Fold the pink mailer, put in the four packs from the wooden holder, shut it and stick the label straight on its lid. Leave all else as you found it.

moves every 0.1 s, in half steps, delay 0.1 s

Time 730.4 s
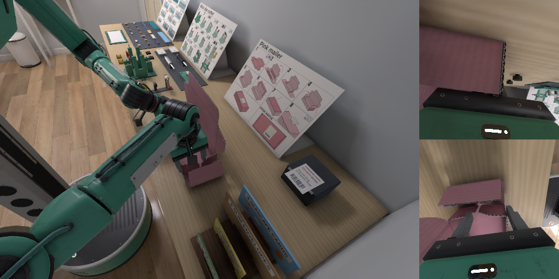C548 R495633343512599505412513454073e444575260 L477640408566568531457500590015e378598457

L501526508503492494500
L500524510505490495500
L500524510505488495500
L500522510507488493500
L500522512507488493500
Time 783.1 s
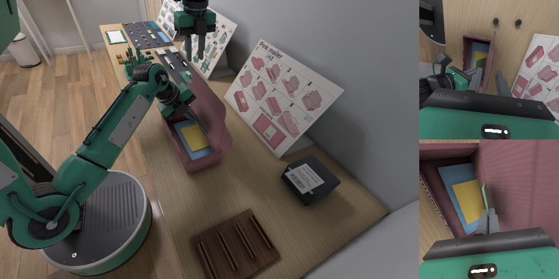C548 R495615381551582526573443537003e428597286 L493575404499600499589502546030e433533473

hold
hold
R496516499503500492500
R496536499506500487500
R494548497509500483500
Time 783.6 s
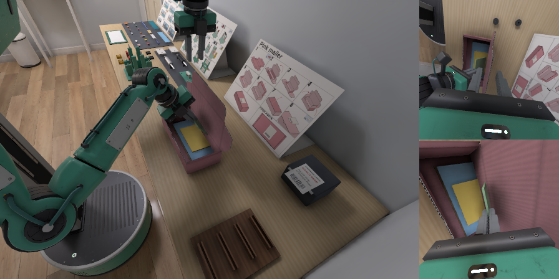C548 R495619380554579527571439536003e424598284 L493575404499600499589502546030e433533473

R494550497509500481500
R494544497509498485500e469504480
R496530497506500491523e484500487
R498508500500500500500
R500494502494500511536
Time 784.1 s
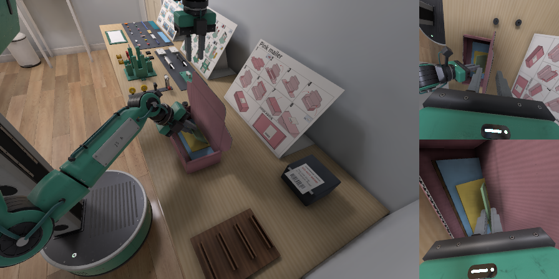C548 R494629380562572532564430532020e417599280 L493575404499600499589502546030e433533473

R500496502485500530500
R496508499475500548505
R492522497470500558500e572486565
R490530496470500558500e567484569
R487526496473500552500e554486564
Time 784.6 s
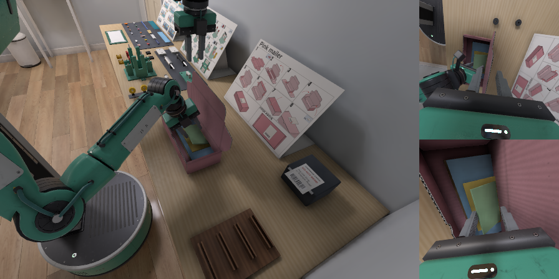C548 R494632379531594516583465543050e429598289 L493575404499600499589502546030e433533473

R483512495478500543500
R479480492488500524500
R478448488494494509500
R481426478498462502500
R487420469496428501484e553462454
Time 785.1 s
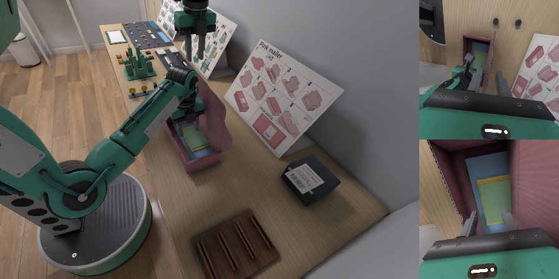C548 R489627377506600503586493550050e437595299 L493575404499600499589502546030e433533473

R502428452495404503500
R517442436495394503500
R527452426495392503500
R532456422493390503500
R532458422495390503500
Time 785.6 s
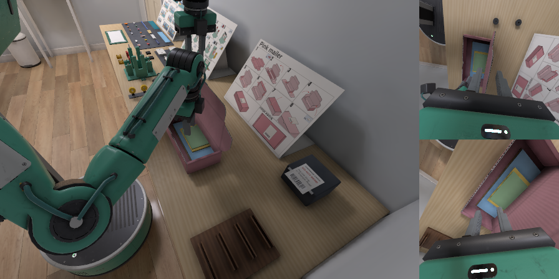C548 R493611362502600502512498599034e451582281 L493575404499600499589502546030e433533473

R532460422498392502500
R532460422511394494500
R532462424526396490500
R535460427532398489500
R542460436532402489500
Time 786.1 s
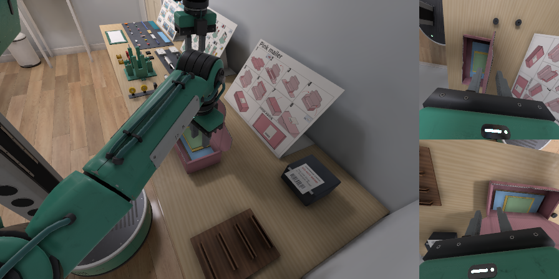C548 R502601341501599514423492563034e454563256 L493575404499600499589502546030e433533473

R558464461532402489500
R571470488532402489500
R578478516534402490500
R578486532534402490500
R559496537524432490500
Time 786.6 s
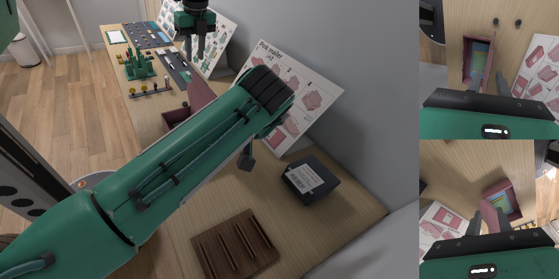C548 R520593336484590540403494475034e456554251 L493575404499600499589502546030e433533474

R533506532509472494500
R511508520
hold
R496498501498500500500
hold
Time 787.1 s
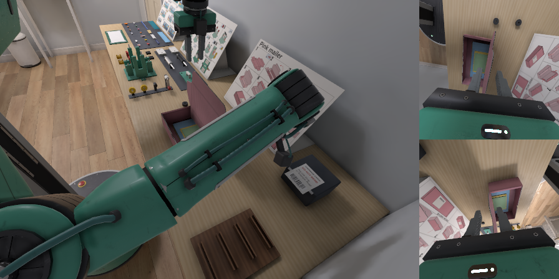C548 R527594341478588542411500454034e464556262 L493575404499600499589502546030e433533473

hold
hold
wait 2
R498496502
hold
hold
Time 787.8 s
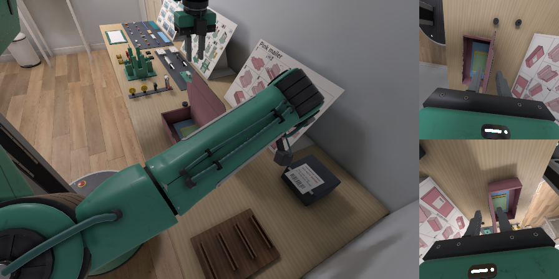C548 R527594341478588542411500454034e464556263 L493575404499600499589502546030e433533473

hold
R491520515 L498528502
R485546526 L500558502
R482564535498500502500 L502580502500500502500
R484566536 L504582503
R487554530 L502570502
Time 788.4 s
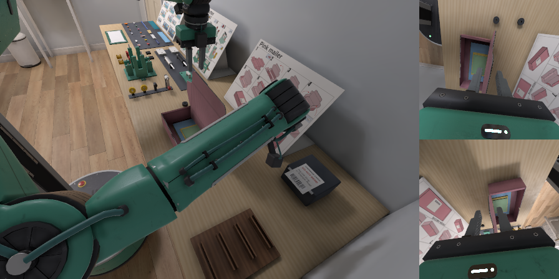C548 R525603346478588541411499454034e463560266 L494586404498600499589502546030e432538473

R488538520500498502466 L500548502500500500470
R490516510 L498522500
hold
hold
L496500501501500496500
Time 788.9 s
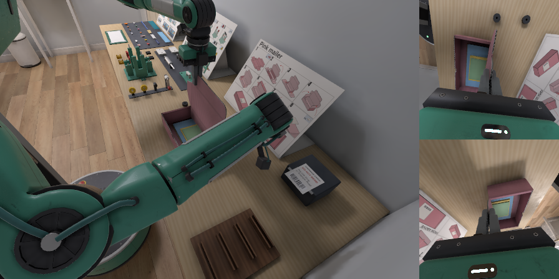C548 R523612350476588541412497454003e463563270 L494597404497600499589503546002e430543471

R500500502 L496504501507502485500
L494508501513502472500
R498502502 L492510501524502454500
R498502502498502500500 L492510501534502435500e493496515
L494514501540502424500
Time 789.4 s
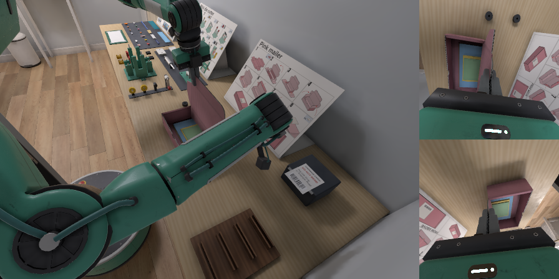C548 R523612350476588541412498453002e463563270 L494597403518598510587479545002e429543473

L493514503545502417500
L494516501547502415500
L496516501548500413500
L498516502546500413500e514538433
L498516502545500415500e509544424
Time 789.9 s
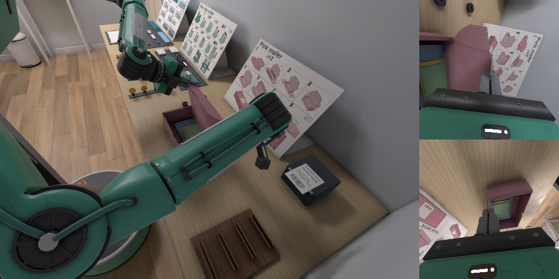C548 R523612351477588541411499454002e463564270 L492599403583536543531407517002e431549464

L500514502545500419500e485572432
L498512500539500428500e462592449
L494508501521500459500e466568476
L492504499502498498522e477532506
L488498498483498540500e464526544
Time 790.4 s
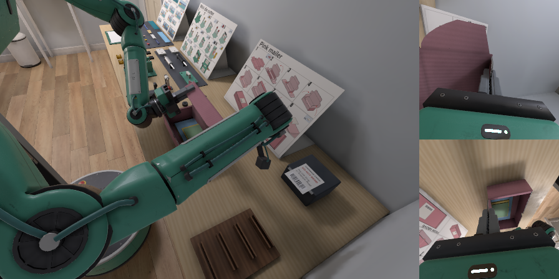C548 R523612350477588541411498454002e463563270 L492601403585470543473405487002e426564453

L485490495466498565519e452524565
L475476492458500580500
L466468486455500583500
L465452482458500580500e499484526
L465444490461502574500
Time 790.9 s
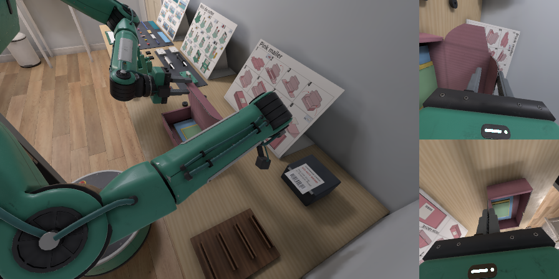C548 R523612351477588541411498454002e463563270 L487597401584533544530406516034e418568466

L468452521457508559500
L468472557452510544500
L469486586442512541500
L473496597436514544500
L489520596433516545500
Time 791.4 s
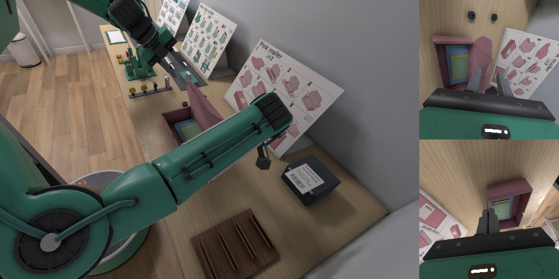C548 R523612351477588541411498454002e463563270 L479587409554584510574448543034e408565483

L510544583436516544500
L518544562447512533500
L515532541463508524500
L505518519480504513500
hold
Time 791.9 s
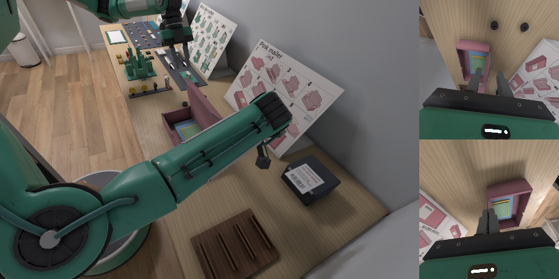C548 R523612351477588541411498454002e463563270 L481595429521589460589500546034e391565497

hold
L498500500
L500504500
L506522491
L510546479502498500500
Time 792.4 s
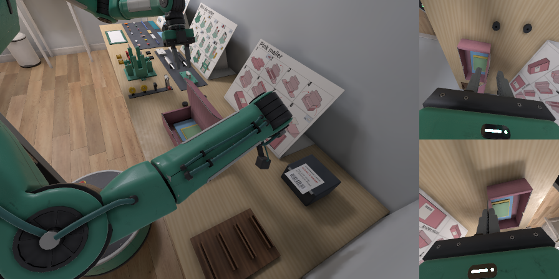C548 R523612351477588541411498454002e463563270 L481596429520588457589503546034e390565497

L513562470
L516566468500498500500
L513556474500498500500
L507538481500498500466
L504518490
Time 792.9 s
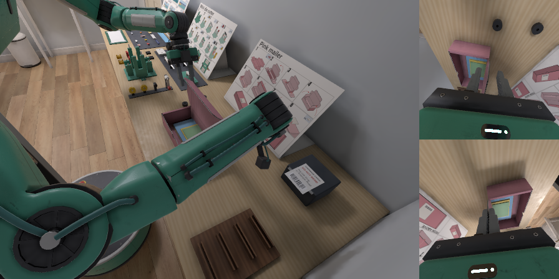C548 R523612351477588541411498454002e463563270 L485612422519588458588503547034e393571490

hold
hold
R496502499500502500500 L498498500502496498500
R496502501500514500500 L494500499502484498500
R495500505498530500500 L489502494502466500500
